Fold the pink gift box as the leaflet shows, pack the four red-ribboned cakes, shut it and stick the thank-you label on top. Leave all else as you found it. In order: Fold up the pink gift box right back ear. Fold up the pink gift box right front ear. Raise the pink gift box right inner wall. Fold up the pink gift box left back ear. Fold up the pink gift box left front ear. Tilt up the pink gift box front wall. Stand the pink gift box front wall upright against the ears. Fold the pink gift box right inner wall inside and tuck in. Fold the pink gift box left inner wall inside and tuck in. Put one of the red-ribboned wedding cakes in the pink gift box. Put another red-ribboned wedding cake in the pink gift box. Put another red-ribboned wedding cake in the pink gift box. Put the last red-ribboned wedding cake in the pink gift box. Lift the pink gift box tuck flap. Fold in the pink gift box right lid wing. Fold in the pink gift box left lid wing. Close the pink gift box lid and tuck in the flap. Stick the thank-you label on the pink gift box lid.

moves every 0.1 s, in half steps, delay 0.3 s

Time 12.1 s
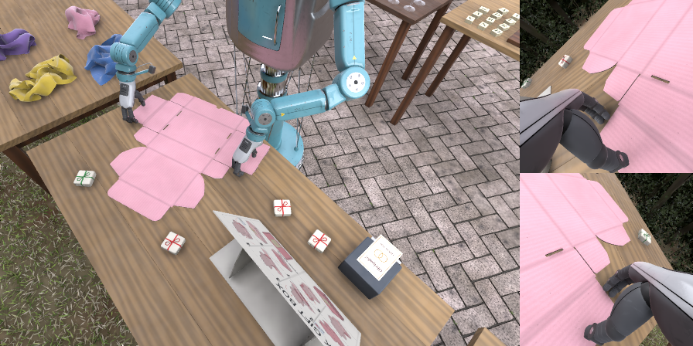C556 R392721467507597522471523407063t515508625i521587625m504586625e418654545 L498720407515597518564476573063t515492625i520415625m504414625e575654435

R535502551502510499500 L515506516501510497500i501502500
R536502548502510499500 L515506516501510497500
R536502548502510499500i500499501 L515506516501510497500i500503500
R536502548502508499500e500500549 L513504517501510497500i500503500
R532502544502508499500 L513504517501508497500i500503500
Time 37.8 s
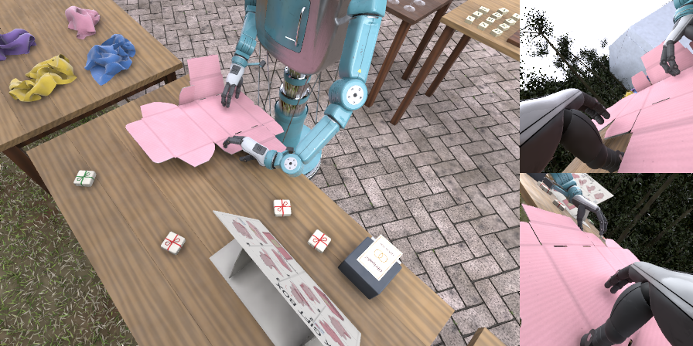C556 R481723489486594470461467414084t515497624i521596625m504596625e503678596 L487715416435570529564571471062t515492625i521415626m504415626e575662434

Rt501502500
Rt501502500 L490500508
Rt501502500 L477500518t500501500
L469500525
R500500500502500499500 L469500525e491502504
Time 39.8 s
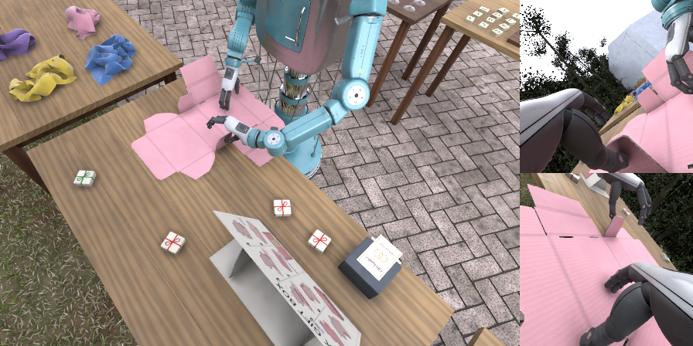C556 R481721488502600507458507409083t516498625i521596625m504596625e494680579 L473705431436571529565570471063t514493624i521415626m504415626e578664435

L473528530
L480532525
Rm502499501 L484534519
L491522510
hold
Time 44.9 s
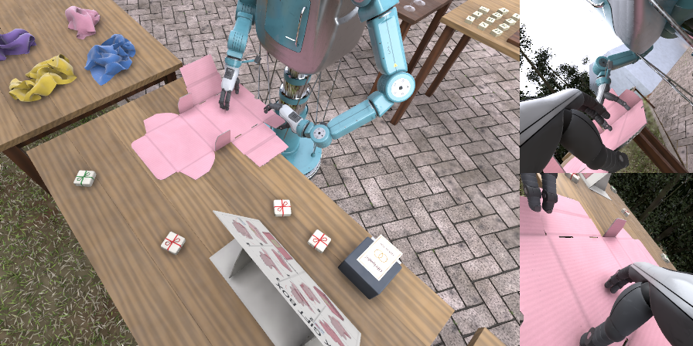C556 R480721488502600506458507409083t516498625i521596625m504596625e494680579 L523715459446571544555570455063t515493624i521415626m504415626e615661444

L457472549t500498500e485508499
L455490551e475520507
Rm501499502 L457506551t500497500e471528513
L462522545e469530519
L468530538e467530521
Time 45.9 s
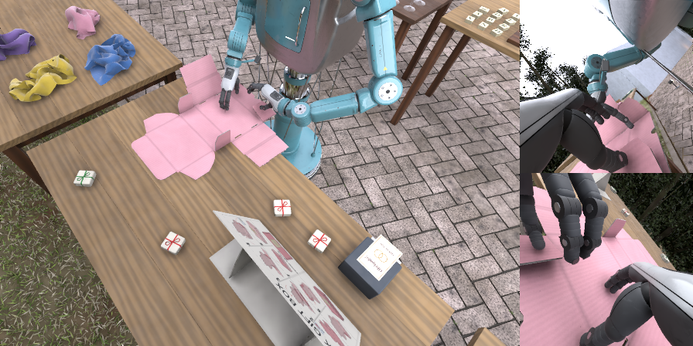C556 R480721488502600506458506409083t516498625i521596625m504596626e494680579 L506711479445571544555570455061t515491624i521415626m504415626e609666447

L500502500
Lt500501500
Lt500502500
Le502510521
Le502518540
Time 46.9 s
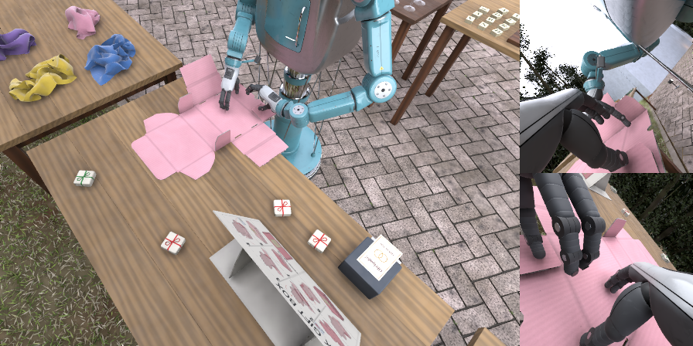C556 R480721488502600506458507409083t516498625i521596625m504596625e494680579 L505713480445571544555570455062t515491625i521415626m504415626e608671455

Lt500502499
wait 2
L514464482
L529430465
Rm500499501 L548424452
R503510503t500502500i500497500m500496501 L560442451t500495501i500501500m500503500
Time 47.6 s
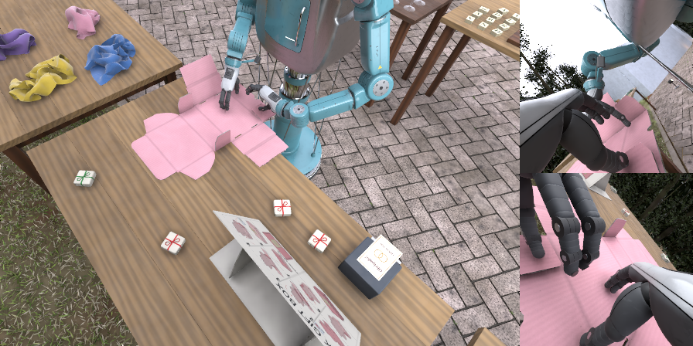C556 R480721488502600506458507409083t516498625i521596625m504596625e494680579 L505713480445571544555570455063t515493624i521415626m504415626e607674461

R503502501t500508500i500492500m500491500 L569474467499492498500t500489501i500507500m500509500
R500496500503498497500t500511500i500488500m500488500 L570502492498480494500t500487501i500511500m500512500
R492490490499490498500t499511500i500488500m500488500 L567524519496472491500t500490500i500511500m500506500
R485488478496482501500t499510500i500488500m500488500 L560536535494468490500t500497500i500505500m500505500
R478492466494476502500t500510500i500489500m500488500 L544546543494466490500t500501499m500502499
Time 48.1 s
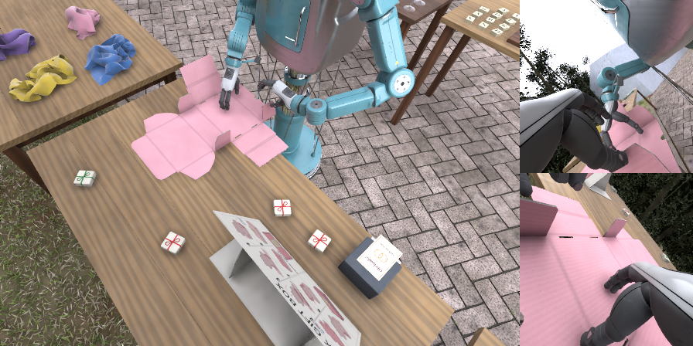C556 R481721488503600507458507409077t516501625i521592625m504594625e494680579 L518699470445572543557570456056t515489624i521417626m504418626e621664455

R475498458494472500500t500509500i500495500m500495500 L524552546494468490500t500495499i500505499m500504499
R473500457494470500500t500502500i500496500m500495500 L492560550495476491500t500499500i500501500m500501500
R473504459493472503500t500503500 L460568552498484494500t500497500i500503499m500501500
R478508466494476502500i500497500m500498500 L440568549499488496500t500501500i500498500m500499500
R484512476496482500500t501513498i500491499m500496499 L436560544499490496500
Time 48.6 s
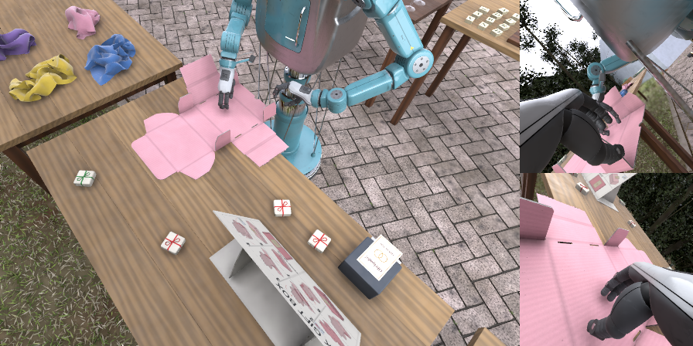C556 R477719482502600504474505404043t515517625i521575625m504575625e486679575 L531709477442578523573562471037t515480624i521428626m504428625e637657474

R491518487496490500500t500503500i500498500m500499500 L439540526499494496500
R496522495t500499500i500502500 L445520506499496498500e457530489
R500524500m500502500 L449506490e462522474
R501530504t499497500m500501500 L456500485
R502532506t499497500 L472500487
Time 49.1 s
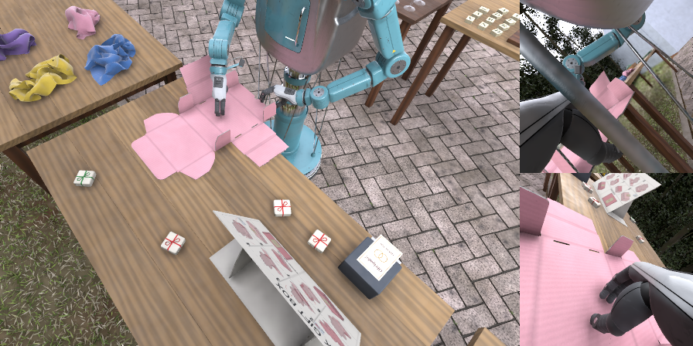C556 R472722474500600500493500400029t516526624i521568625m504571625e478676569 L517724488443581516578559478036t515479624i521427625m504428625e625668485

Rt500498501 Lt499499500
Rt500498501i501502500 Lt497497500
R501532508 Lt496496500
Ri501502501 Lt496495500
Rt500501500i500499500 L493488494t495494500
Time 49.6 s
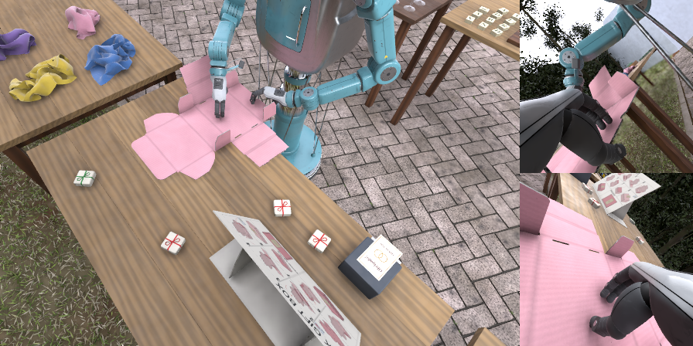C556 R472722473500600499493499400035t515522624i521571625m504572625e478676569 L509725486443581515578559479040t518482624i521427625m504427625e618672481

Rt501506500i500496500m500498500 L492472490
Rt501510499i500494499m500497499 L489460487t495493499
L486454486
Rt501508499i500495499 L484454487499502496500t495492499
Rt501505500i500499500 L481456484498502490500t496492499
Rt501502501i500501501m500501501 L477460479495500482500
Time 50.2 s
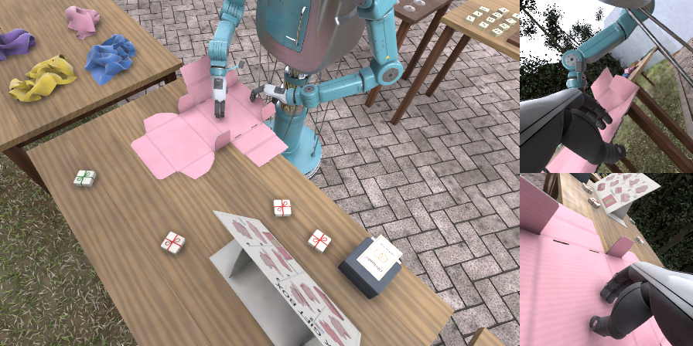C556 R472722473500600499493499400033t515523623i521571625m504571625e478676569 L509721486444581515578558479040t516482625i521427625m504427625e620671478

Rt501501501i500502501m500502501 L473466474493498477500t498493499
Ri500503501 L472476472494496472500t499494499
Rt501500501 L471482470494492472500
Rt501499501i500504501 L470486471494490474500t500496499
L468488472493490477500t499497499e444522498
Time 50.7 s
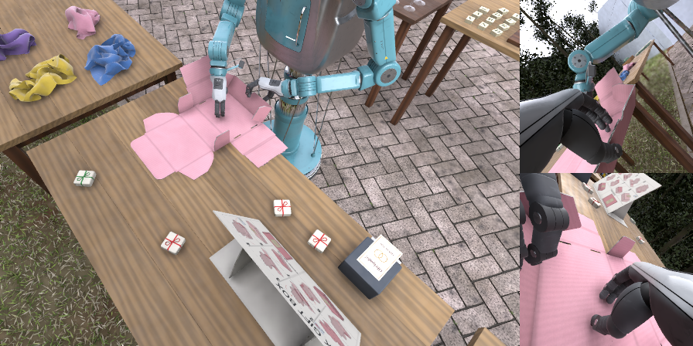C556 R472722473500600499493499400030t514524623i521567625m504570625e478676569 L505711482452587513584549477036t513478624i521427625m504427625e617673480

L468490472493492477500t498497499e445518474
Rt501498501 L468492472495492476500t497497499e445514463
Rm500501501 L474492476495492482500e454508470
L485494484t496497499e476504483
Ri500504500m500501500 Lt495496499
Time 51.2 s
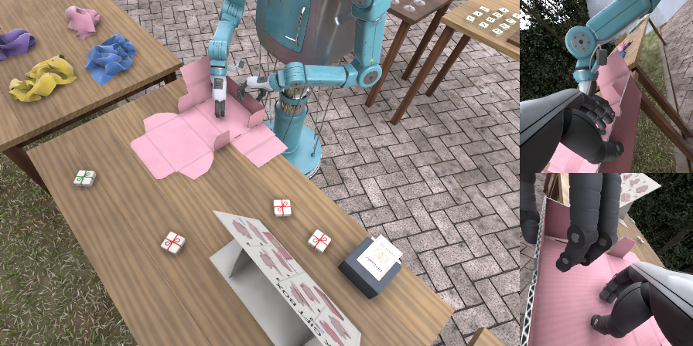C556 R472722473500600499493499400030t514524623i521567625m504571625e478676569 L498709476472596506594529482035t517477624i521427625m504427625e603678482

hold
hold
L517504511500502500500t494495499
L536512527t494494499
L547518538t495495499
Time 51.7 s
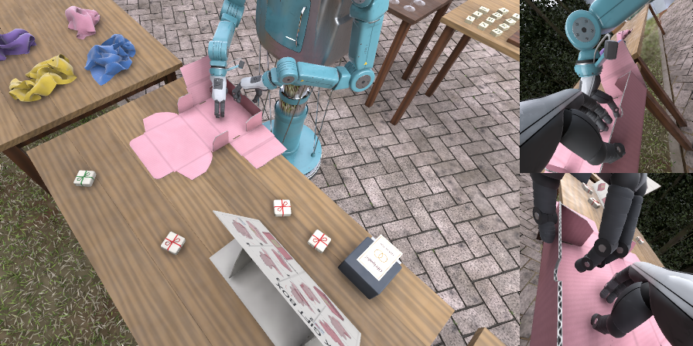C556 R472722473500600499493499400031t515525623i521570625m504572625e478676569 L496708474479598503597521485038t517480624i521427625m504427625e597679479

L547518538t497497500
L550500534t499499500
L552478523499500498500t500503500i500498500m500498500
L540460487500502494500t502511500i500492500m500492500
L529454448498502490500t503517501i500487500m500487500e505498457
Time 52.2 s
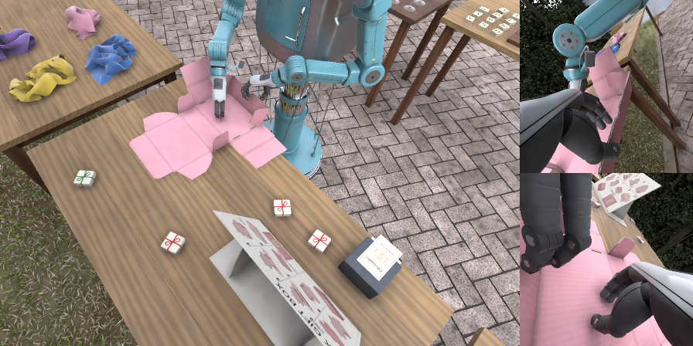C556 R472722473500600499493499400031t515525623i521570625m504572625e478676568 L505711481479598503596521484033t511475624i521427625m504427625e607677484

L519452422498502488500t503519500i500484500m500484500e490502435
L517454416499504487500t502519500i500483500m500483500e486500424
L516456414499504487500t501518499i500486500m500482500e483496417
L514460420498504490500t501518498i500484498m500482499e483492423
L508476448500502494500t501514496i500487496m500487497
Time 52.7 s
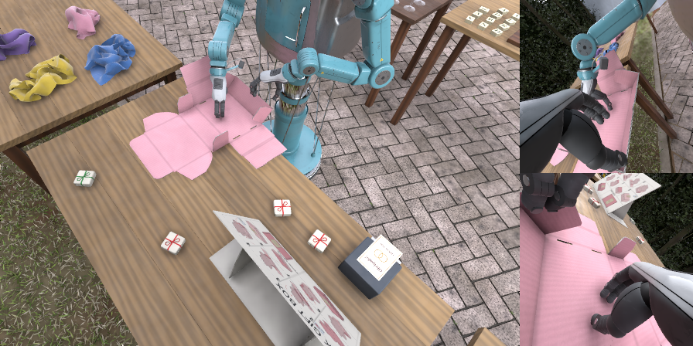C556 R472722473500600499493499400031t515525623i521570625m504572625e478676568 L514700473485599502597515483067t514494624i521411626m504412625e613675478

L503492480m500493498
L499500496499500498500m500497499
hold
L497502499
hold
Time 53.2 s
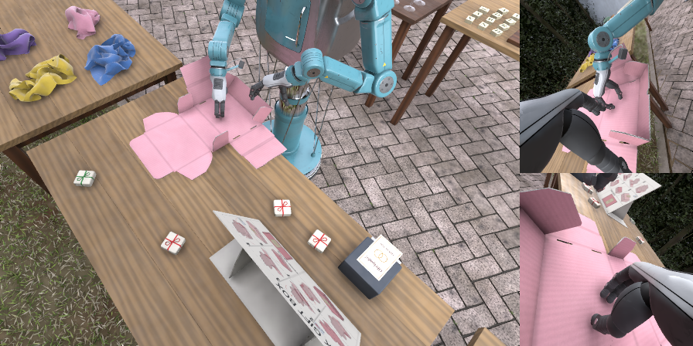C556 R472722473500600499493499400031t515525623i521570625m504572625e478676568 L518694460491600502598509480096t516517621i521394624m504390623e610673464

L497504482
L493508443
L488512406
L486514392
L484516391
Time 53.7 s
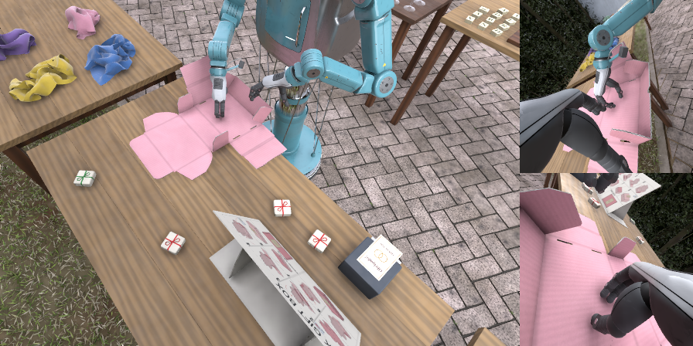C556 R472722473500600499493499400031t515525623i521570625m504572625e478676568 L517694457492600501598509480096t516517620i521394624m504390623e610673463

L480520392e468490455
L476520404503496501500
L473520431511492500500
L475518458519488499500
L479514480526484501500
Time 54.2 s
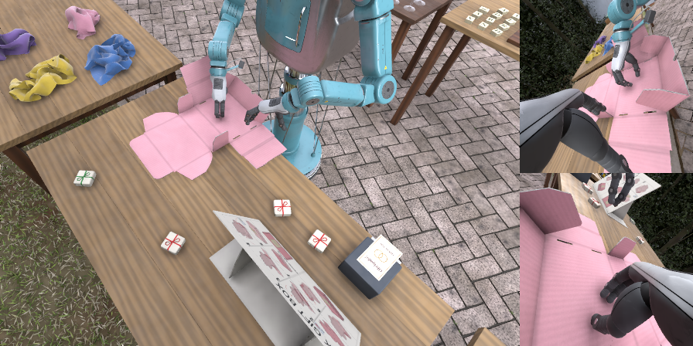C556 R472722473500600499493499400031t515525623i521570625m504572625e478676568 L513698430492600502598509480096t516517620i521394624m504390623e605670449

L484510491530480501500
L485510495533478502500
L483508496533478502500
L482508498532480500500
L482508498532480500500
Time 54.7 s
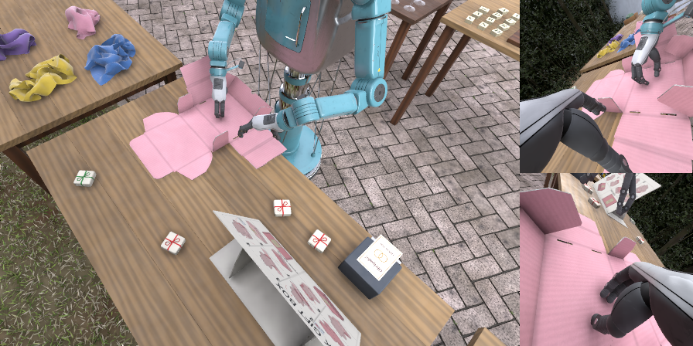C556 R472722473500600499493499400031t515525623i521570625m504572625e478676568 L508701423489597522599512496096t516517620i521394624m504390623e597670446

L480508499532478500500
L480506497533478502500
L478506498533480502500
L478506498532480500500
L478506498532480500500
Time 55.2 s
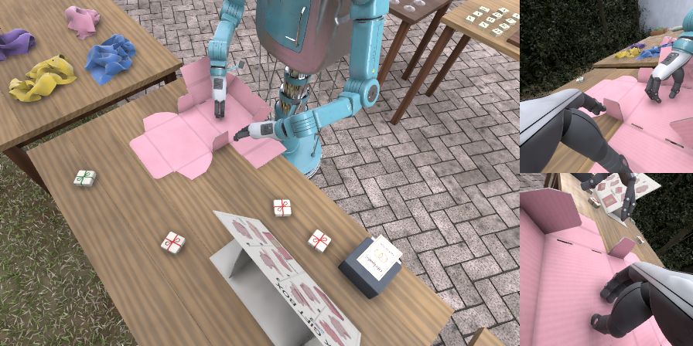C556 R472722473500600499493499400031t515525623i521570625m504572625e478676568 L504702424481587546598511518096t516517620i521394624m504390623e592672448

L477506496532478500500
L475506497533478502500
L473506497533478502500
L473506497530480501500
L475504497530480501500
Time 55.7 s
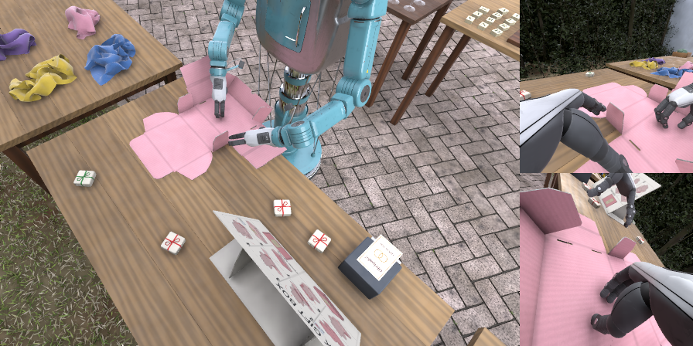C556 R472722473500600499493499400031t515525623i521570625m504572625e478676568 L498703424470569565592504538096t516517620i521394624m504390623e586674450

L475504497533480502500
L474504495533478502500
L474502493532478500500
L474502495532480500500
L474504495533480502500e490502506
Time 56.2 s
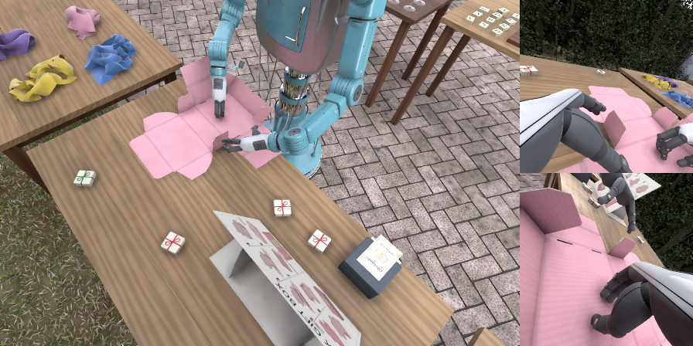C556 R472722473500600499493499400031t515525623i521570625m504572625e478676568 L491703424455548576584492554096t516517620i521394624m504390623e581675453

L475504497533480502500e494502507
L475502497532478500500e498502505
L472506500530480501500e501500502
L467514508523486500500e497500499
L462522517515490501500e490500497
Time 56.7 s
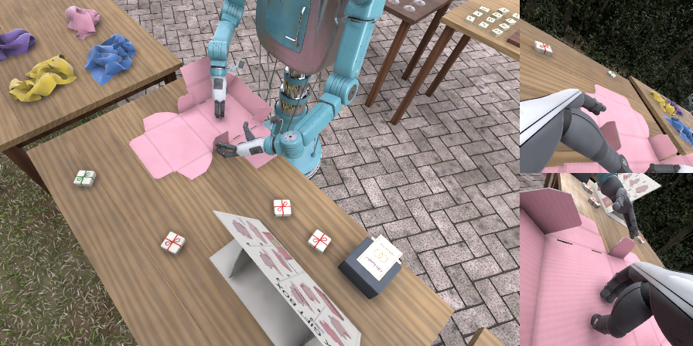C556 R472722473500600499493499400031t515525623i521570625m504572625e478676568 L484702423441524577573476564096t516517620i521394624m504390623e577676455

L458528531e489498500
L463530538e494498500
L473526540e500502504
L486522537
L504512528
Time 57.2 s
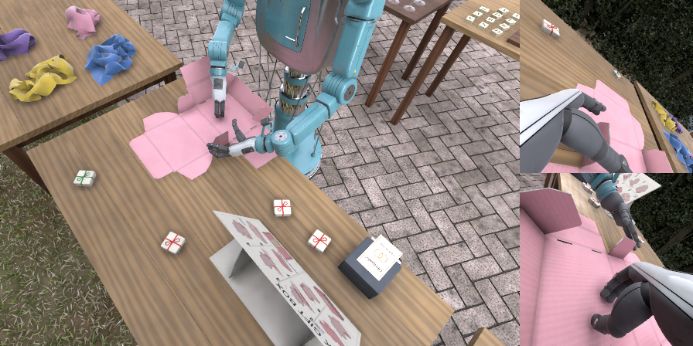C556 R472722473500600499493499400031t515525623i521570625m504572625e478676568 L475706428433512574567466566096t516517620i521394624m504390623e575675455

L513504518
Li500493497
Li499494497
hold
Li498499498
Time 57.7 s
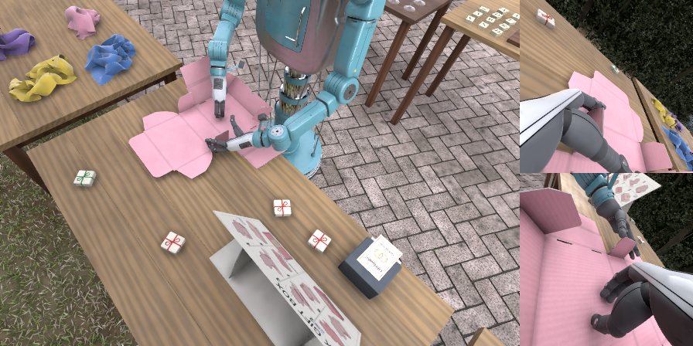C556 R472722473500600499493499400031t515525623i521570625m504572625e478676568 L474709435433512573567467567096t516517620i522391623m504390623e577677458

Li498500498
L507496506
L512484510i498501498
L518474512
L520474514502502499500i500501501m500503501
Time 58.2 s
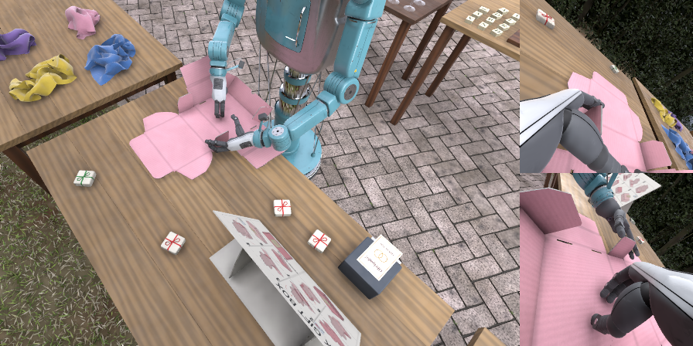C556 R472722473500600499493499400031t515525623i521570625m504572625e478676568 L474709435433512573567467566096t516517620i522387621m504389623e578677458

L523476515502504499500i501502502m500505501
L526478518502506499500i501502502
L529482519502508499500m499507502
L531486518500508500500i500501501m498507502
Rt499500501i500500501 L531490518500508500500m498508503
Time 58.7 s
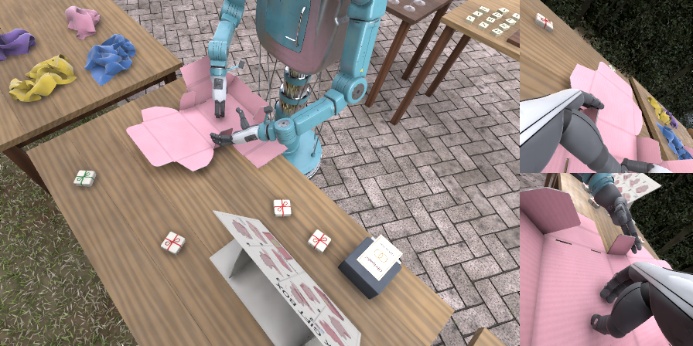C556 R472722473500600499493499400032t515524623i521570625m504571625e478676568 L479702439434512575568467565096t516517620i521389621m505385622e585677459

Rt499502500 L532494522500508500500m498509503
L533498524500508500500
Rt499501500i500501500 L535504523500510500500m496509502
L535512525500510500500m496509502
Rt499500501 L535516525500510500500
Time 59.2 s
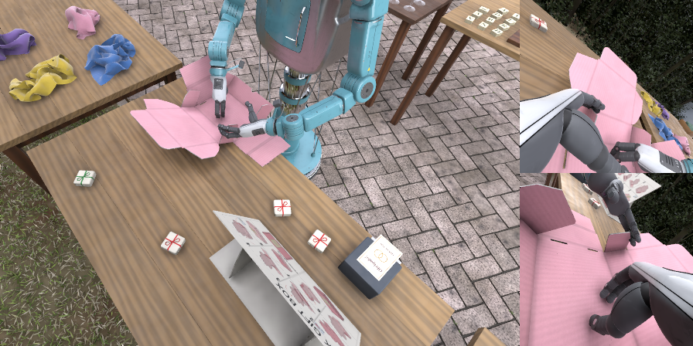C556 R472722473501600499493499400033t516523624i521570625m504572625e478676568 L486698444439512578573469561096t516517620i521390622m507387623e593677460

Rt499502501 L531522525500508500500
Rt499504500i500498500m500499500 L525526520500504500500m492505501
Ri500498500 L521530522502502499500m491503501
Rt499503500i500499500 L519532521503502497500m490500500
Rt499502500 L513528512m490497499
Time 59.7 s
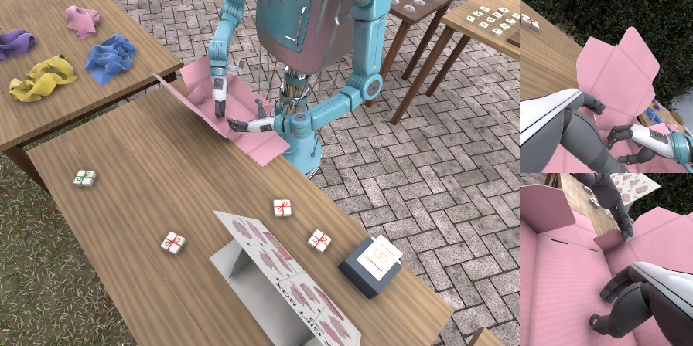C556 R472722473500600499493499400033t516523623i521570625m504572625e478676569 L494699449444513582578475557096t516517620i521391622m509394624e599677463

Rt499501500 L507522502m489494499
Rt499500501i500500501m500501500 Lm488492498
Lm488490498
Lm489489497
Rt499500501i500501500 L506520500505496492500m488488496
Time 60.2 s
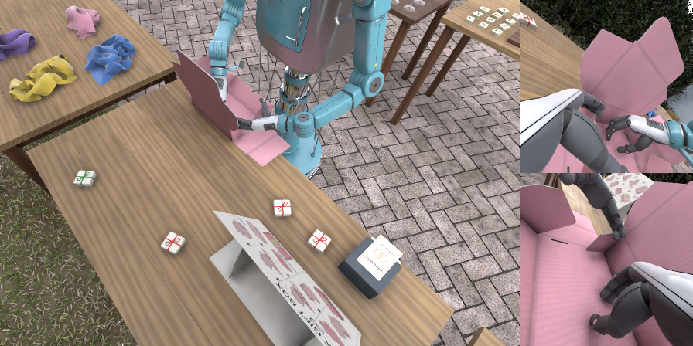C556 R472722473500600499493499400033t516523623i521571625m504571625e478676569 L497701454445513582579478557096t516517620i521391622m508398625e601677467

Rt499499501 L522526513505492492500m487487496
L531528520505488492500m487488496
Ri500501500 L521524511m486488495
Lm485491496
Lm485495497
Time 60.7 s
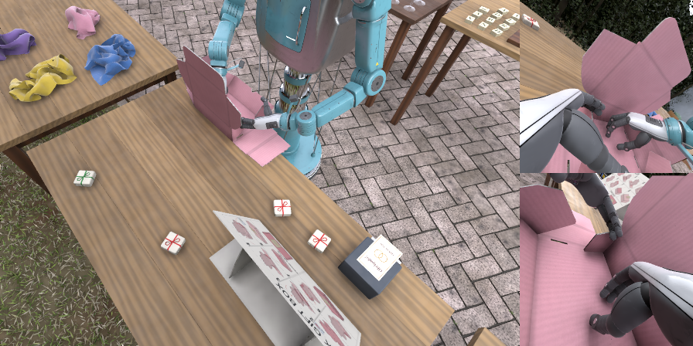C556 R472722473500600499493499400033t516524624i521571625m504572625e478676569 L500702456442513581578478559096t516517620i521390622m507393624e603677470

Ri500501500 Lm484495497
R498530507 Li500502501m488498499
R498518507 L502520495t500494503i500507503m495507503
R498500505e495498508 L500520494t499490504i500511503m496513503
R500494504e467488508 Lt499490503i500510502m496513502
Rt499497500e438472507 L502516499509500490500t500492502i500508501m494510501
Ri500501500e424462503 L503514503t500495501i500510500m494511501
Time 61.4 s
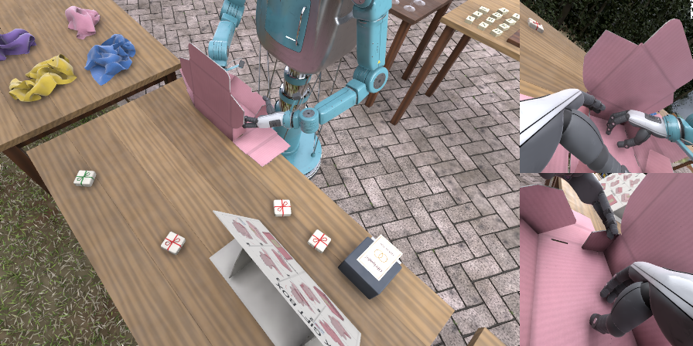C556 R472722473500600499493500400032t516525624i521572625m504572625e478676569 L501702457440514579576479561096t516516621i521393623m508389623e606677473

Re424456497 Li499512500m494513501
Rt500499500e427452489 Lt500496500i499511500m494512501
Re434448485 Lt500491500i500505500m494511500
Re439446481 Lt500490500i500502500m495504500
Re446446476 Lt500490500i500501500m495505500
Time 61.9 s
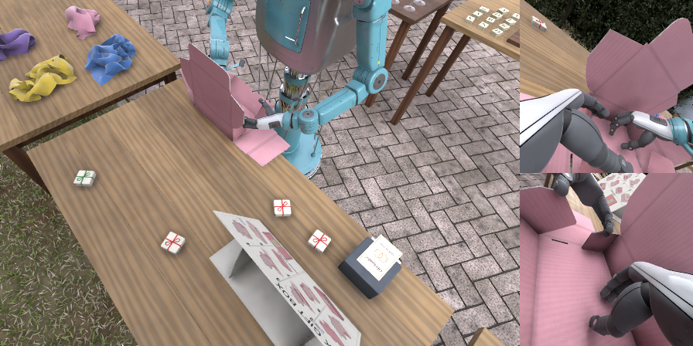C556 R472721474500600500493500400036t515522624i521573625m504572625e464669570 L501703456440514579575477561080t515504625i522411625m510406625e606677472

Re451446472 Lt500497500i500505500m496502500
Re455444468 Lt501485499i499512499m496506499
Re460442464 Lt501477497i499516497m497507498
Re465440460 Lt501480497i500509498m498504499
Re471440458 Lt499492498i500499500m499498500
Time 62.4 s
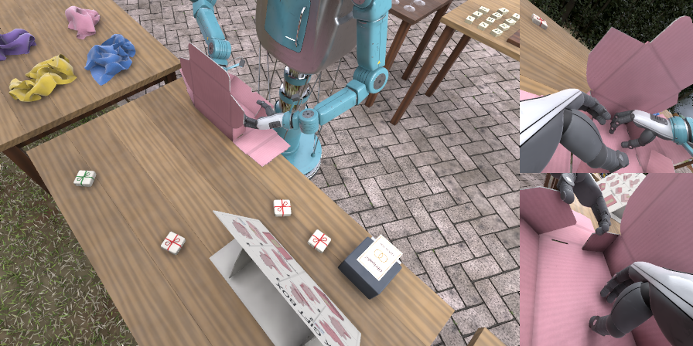C556 R472721474500600499493499400036t515521624i521573625m504572625e449656564 L501703456440513579575475561058t515492625i521418626m507419625e606676473

Re476442455 Lt499513502i501489502m499494502
Re484442453 Lt499518503i500486502m499492502
R500502500502500499500 Lt499515502
Re498482484 Lm500497500
Li500499500
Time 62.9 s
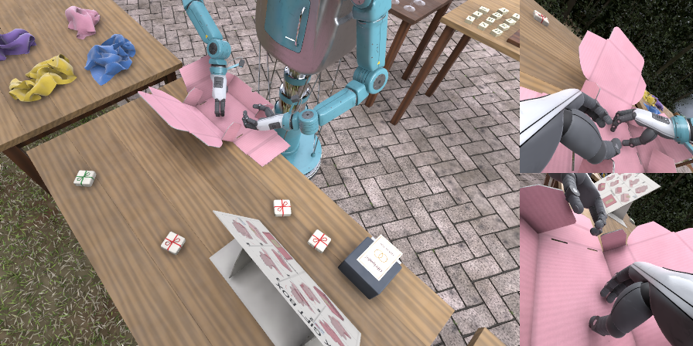C556 R472721473500600499493499400036t515521624i521573625m504572625e440641554 L501705456441513579575473561035t516475623i521427625m504422624e606676472

R500500500
hold
Re502512510
Re508536527
Re516554541
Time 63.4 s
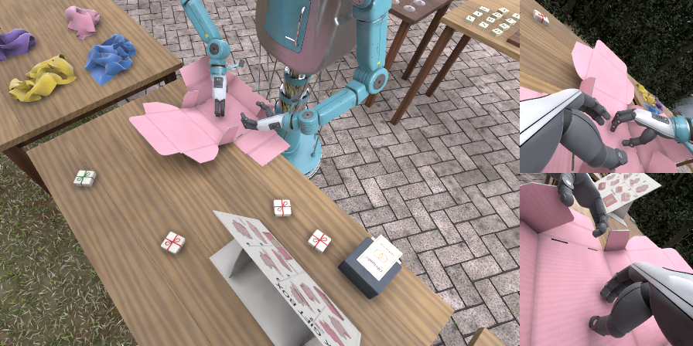C556 R472721474500600500493500400036t515521624i521573625m504572625e439635550 L501705456441513579575473560057t515489625i521417626m504417625e606676472

Re522560545
Re527560543
Re532560539
Re540558536 Lt500500499
R500500500e545558532
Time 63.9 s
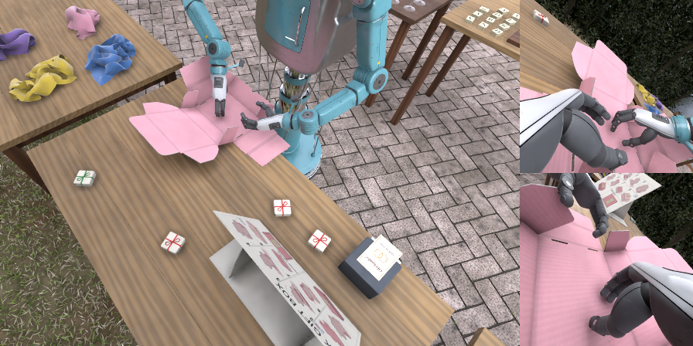C556 R472721474500600500493500400036t515521624i521573625m504572625e442644557 L501705456441513579575473560057t515489625i521417626m504417625e606676472

Re549556528
Re554556524
Re560554522
Re567552517
Re571548511
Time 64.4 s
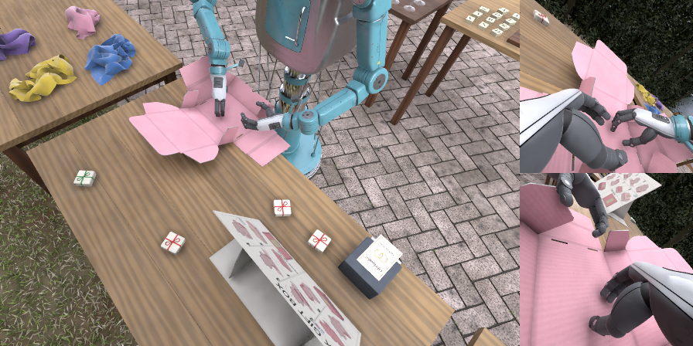C556 R472721474500600500493500400036t515521624i521573625m504572625e452659566 L501705456441513579575473560057t515489624i521417626m504417625e606676472

Re575546505
Re579542500
R499500498e585536493
Re589530487
Re570520488
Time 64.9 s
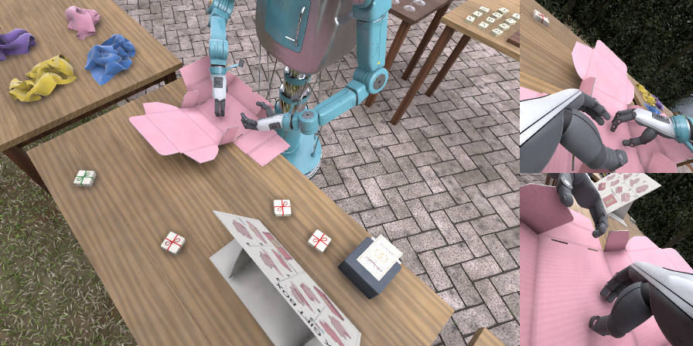C556 R472721474501600500493500400036t515521624i521573625m504572625e469672570 L501705456441513579575473560057t515489624i521417626m504417625e606676472

hold
R498500501
hold
hold
hold
